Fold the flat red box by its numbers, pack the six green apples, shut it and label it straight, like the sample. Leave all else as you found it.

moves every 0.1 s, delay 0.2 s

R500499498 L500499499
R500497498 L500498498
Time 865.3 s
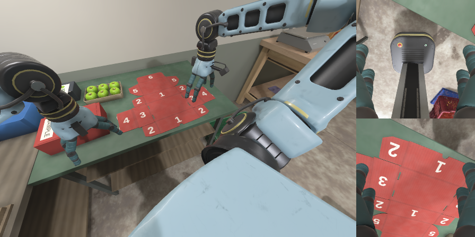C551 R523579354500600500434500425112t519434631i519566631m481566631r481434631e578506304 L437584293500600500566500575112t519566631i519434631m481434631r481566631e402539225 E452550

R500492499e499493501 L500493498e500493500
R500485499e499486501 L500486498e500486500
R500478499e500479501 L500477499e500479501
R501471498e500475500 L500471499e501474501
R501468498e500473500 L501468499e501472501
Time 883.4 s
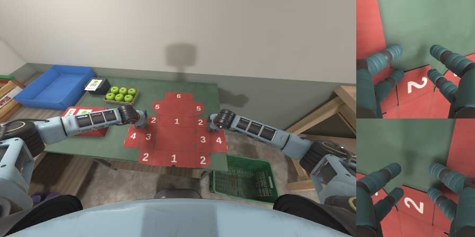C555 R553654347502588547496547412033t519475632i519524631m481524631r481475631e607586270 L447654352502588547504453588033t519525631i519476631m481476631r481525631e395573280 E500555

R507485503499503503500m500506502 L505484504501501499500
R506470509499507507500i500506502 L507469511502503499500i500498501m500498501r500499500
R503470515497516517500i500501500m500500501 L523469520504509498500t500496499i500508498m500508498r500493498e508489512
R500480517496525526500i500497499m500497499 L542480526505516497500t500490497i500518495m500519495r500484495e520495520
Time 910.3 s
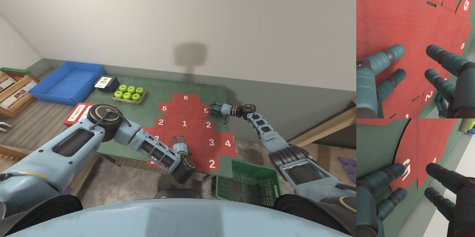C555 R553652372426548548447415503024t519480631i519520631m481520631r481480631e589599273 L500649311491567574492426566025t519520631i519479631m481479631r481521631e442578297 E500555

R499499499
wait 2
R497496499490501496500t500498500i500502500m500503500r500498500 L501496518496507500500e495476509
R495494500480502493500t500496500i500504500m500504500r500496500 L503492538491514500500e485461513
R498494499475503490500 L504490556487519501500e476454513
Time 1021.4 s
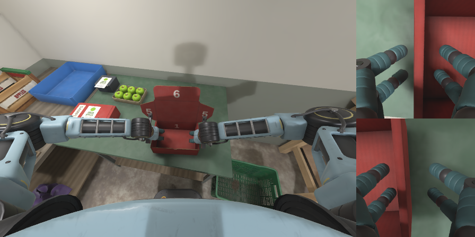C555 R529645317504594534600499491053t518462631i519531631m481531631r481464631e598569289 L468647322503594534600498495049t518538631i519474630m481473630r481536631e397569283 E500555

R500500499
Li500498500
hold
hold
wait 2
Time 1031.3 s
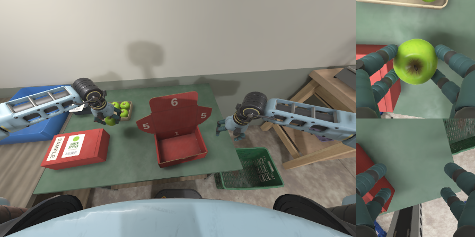C555 R559628316498600508596504473070t518457631i519543631m481543631r481457631e620557267 L418626328484598511597514518043t519530631i519471631m481471631r481527631e380556264 E500555

L554496431493496507500
L557496435495496505500
L564497446499496501500
L570498460503496496500
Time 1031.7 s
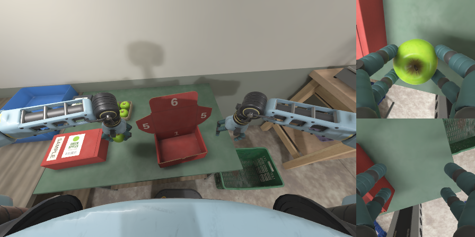C555 R559627316498600508596504473070t518457631i519543631m481543631r481457631e620557267 L436624305475597503595524521043t519530631i519471631m481471631r481527631e383557270 E500555

L575499478507497490500e540510543
L577500494511498485500
L578501507514499482500
L577502515516499479500
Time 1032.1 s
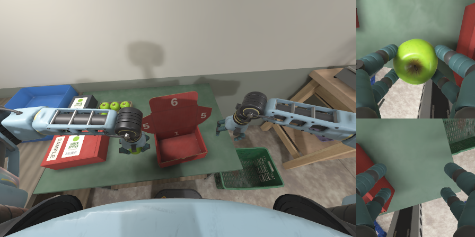C555 R558628316498600508596504473070t518457631i519543631m481543631r481457631e620557267 L460624297482598509596515525043t519530631i519471631m481471631r481527631e395561284 E500555

L577502518517499478500
L576502520518499478500
L576503520518500478500
L574505521518500478500
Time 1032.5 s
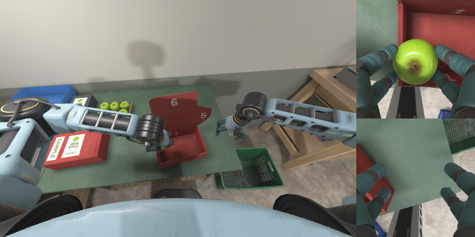C555 R558628316498600508596504473070t518457631i519543631m481543631r481457631e620557267 L487625303504596528596488527043t519530631i519471631m481471631r481527631e409566293 E500555

L566516522516500480500
L554528523513500484500
L535540523509500489500
L518547521e513521495
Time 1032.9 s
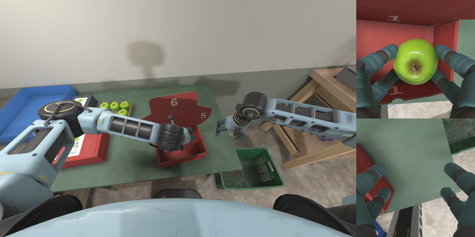C555 R558628316498600508596504473070t518457631i519543631m481543631r481457631e619557267 L510630312523586545590464523043t519530631i519471631m481471631r481527631e421574296 E500555

L507544517e507516495
L501536512
L500527508
L499519505
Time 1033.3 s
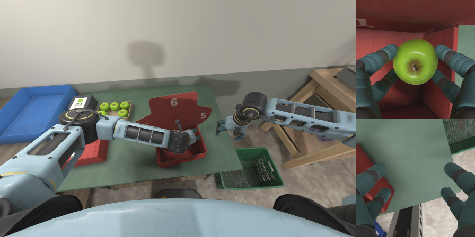C555 R558628316498600508596504473070t518457631i519543631m481543631r481457631e619557267 L515645318527583548588459522043t519530631i519471631m481471631r481527631e426580294 E500555

L499511503
L499505501501500499500
hold
hold
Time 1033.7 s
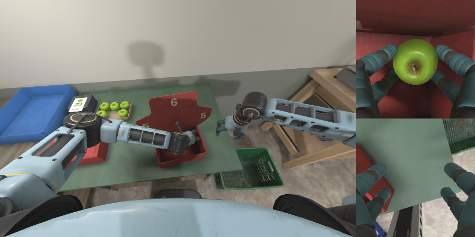C555 R558628316498600508596504473070t518457631i519543631m481543631r481457631e619557267 L515650320528583548588458521043t519530631i519471631m481471631r481527631e426582294 E500555

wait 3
Lt500493499i500510498m500510498r500491498
Lt500498500i500504500m500503500r500497500
Lt500501500i500499500m500499500r500501500
Lt500503500i500497500m500497500r500503500
hold
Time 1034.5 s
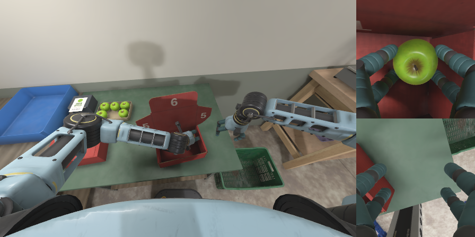C555 R558628316498600508596504473070t518457631i519543631m481543631r481457631e620557267 L515650320528583549588458521044t519531631i519471631m481471631r481528631e426582294 E500555

hold
L499499499t500502500i500498500m500497500r500502500
L499494497i500498500m500498500
L499486494t500501500
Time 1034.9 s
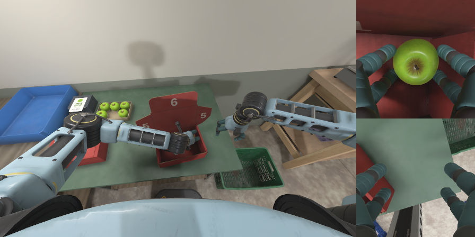C555 R558628316498600508596504473070t518457631i519543631m481543631r481457631e619557267 L515650320528583549588458521049t519534631i519468631m481468631r481531631e426583293 E500555

L498469486i500498500m500499500r500503500
L495455479499500501500m500499500
L478453472494500507500
L458459469489499513500m500499500e478471505
